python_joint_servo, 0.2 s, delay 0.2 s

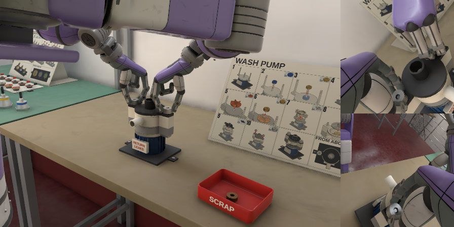R joints 92 28 -91 70 121 -76 -85, 470 -62 155, 0 -1 -100, -50 87 -1, 16, tips 14 31 124, 24 63 125, 5 62 125, -10 40 60. L joints 94 42 -98 114 47 -59 61, 468 63 154, -1 1 -100, -92 40 1, 16, tips 16 -31 124, 24 -62 125, 6 -63 124, -10 -40 61. Torso joints 520. Base. Camera -167 -525 416, 77 55 -33, 59 -81 3
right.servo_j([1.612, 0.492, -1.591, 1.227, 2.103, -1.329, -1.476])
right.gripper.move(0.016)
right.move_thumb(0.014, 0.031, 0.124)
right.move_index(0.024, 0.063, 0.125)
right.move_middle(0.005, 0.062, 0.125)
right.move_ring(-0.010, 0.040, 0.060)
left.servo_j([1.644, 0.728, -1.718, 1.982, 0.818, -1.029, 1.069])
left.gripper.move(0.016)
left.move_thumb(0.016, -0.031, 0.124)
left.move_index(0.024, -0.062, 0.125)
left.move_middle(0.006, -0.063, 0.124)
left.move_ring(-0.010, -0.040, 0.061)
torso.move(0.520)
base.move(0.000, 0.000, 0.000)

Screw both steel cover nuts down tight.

right.servo_j([1.675, 0.702, -1.708, 1.599, 1.907, -0.841, -0.737])
right.gripper.move(0.001)
right.move_thumb(0.018, 0.058, 0.113)
right.move_index(0.022, 0.051, 0.121)
right.move_middle(0.005, 0.050, 0.120)
right.move_ring(-0.010, 0.042, 0.057)
left.servo_j([1.757, 0.758, -1.835, 1.794, 1.497, -0.661, -0.009])
left.gripper.move(0.002)
left.move_thumb(0.018, -0.058, 0.114)
left.move_index(0.022, -0.050, 0.120)
left.move_middle(0.006, -0.052, 0.120)
left.move_ring(-0.010, -0.041, 0.058)
torso.move(0.519)
